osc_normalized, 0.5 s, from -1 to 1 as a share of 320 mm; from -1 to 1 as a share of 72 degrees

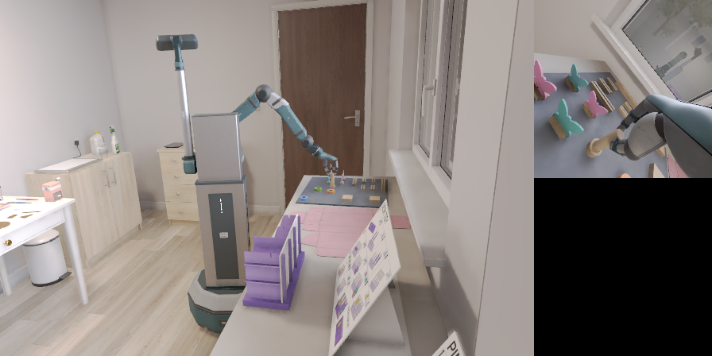R -2 -623 92, -9 -13 -99, -2 -99 14, 5, tips 15 32 124, 17 61 126, 6 44 68. Base. Camera -2048 -380 669, 96 6 -28, 5 -100 -5

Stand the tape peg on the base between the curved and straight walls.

[-0.003, 0.003, 0.122, 0.000, 0.000, 0.000, 1.00, 0.000, 0.000, 0.000, 0.000, 0.000, 0.000, 0.000, 0.000, -0.012, 0.000, 0.000, 0.000]
